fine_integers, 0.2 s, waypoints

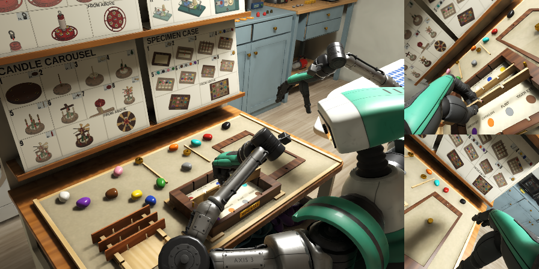R 497 -255 185, 2 1 -100, 100 1 2, 96, tips 15 -12 123, 21 106 124, 4 106 125, -13 107 122, -28 104 102. L 447 138 87, 8 6 -100, -99 7 -7, 0, tips 15 -40 124, 24 -53 126, 7 -54 125, -11 -43 56, -22 -42 51. Base. Camera -51 763 709, 60 -62 -50, -72 -70 1
49723,-25510,18536,22071,22264,253,9600,1503,-1205,12306,2109,10573,12421,396,10629,12528,-1254,10680,12159,-2816,10444,10218,44669,13797,8718,-20769,22248,-85,0,1481,-3955,12395,2358,-5344,12551,703,-5392,12520,-1050,-4292,5568,-2203,-4169,5116,0,0,0

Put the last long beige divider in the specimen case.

49706,-25458,18548,21954,22209,337,9600,1493,-1193,12310,2112,10562,12425,393,10616,12531,-1256,10666,12164,-2816,10434,10224,44386,13801,7718,-20687,22224,-126,0,1681,-5357,11850,2178,-4627,12253,592,-4786,12209,-1027,-4243,5578,-2146,-4117,5175,-28,-26,-6
